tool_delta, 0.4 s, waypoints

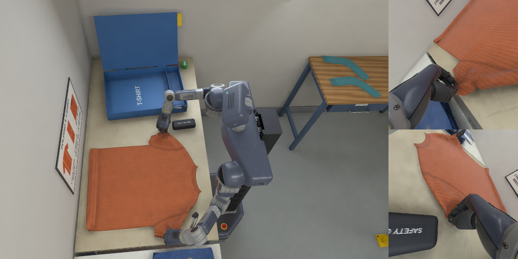R -21 1646 1025, 0 100 0, -24 -1 -97, 0, tips 15 45 124, 20 52 126, 4 50 125, -13 47 122, -28 49 110. L 45 1609 361, 0 100 0, 98 0 -19, 0, tips 16 -47 121, 21 -59 126, 4 -55 125, -13 -50 122, -27 -53 109. Base. Camera 2462, 8 84 53, 100 -10 0

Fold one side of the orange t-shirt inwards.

R497486502500500500501t505530484i499481492m501492496r500500500l500500500 L490505500500500513500t502480490i499519493m501507497r500500500l500500500 B500500500
